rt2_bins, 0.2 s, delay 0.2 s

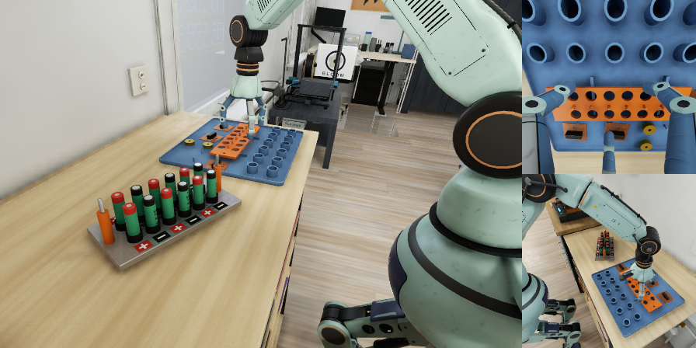R 479 -245 50, -1 0 -100, 42 91 0, 107, tips 0 -62 147, 53 31 146, -53 31 147. Base. Camera 168 508 353, 28 -83 -49, -93 -35 6

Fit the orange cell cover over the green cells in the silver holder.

0 128 128 117 128 128 128 62 128 128 128 128 128 128 128 128 128 128 128 128
